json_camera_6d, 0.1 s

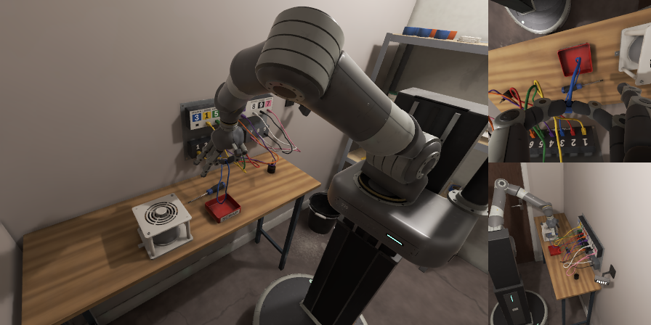R -71 0 906, -11 69 71, -93 18 -32, 8, tips 0 -18 156, 30 94 177, 0 14 159, -30 107 171. Base. Camera 1562, 7 -83 -55
{"arm": {"position": [-0.071, 0.000, 0.906], "rotation": [0.347, 0.698, -0.626, -0.931, 0.179, -0.317], "gripper": 0.008, "thumb": [0.000, -0.018, 0.156], "index": [0.030, 0.094, 0.177], "middle": [0.000, 0.014, 0.159], "ring": [-0.030, 0.107, 0.171]}, "base": [0.000, 0.000, 0.000]}

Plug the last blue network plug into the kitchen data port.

{"arm": {"position": [-0.099, -0.032, 0.914], "rotation": [0.454, 0.707, -0.542, -0.860, 0.189, -0.474], "gripper": 0.000, "thumb": [0.000, -0.001, 0.146], "index": [0.030, 0.094, 0.177], "middle": [0.000, -0.015, 0.138], "ring": [-0.030, 0.107, 0.171]}, "base": [0.000, 0.000, 0.000]}
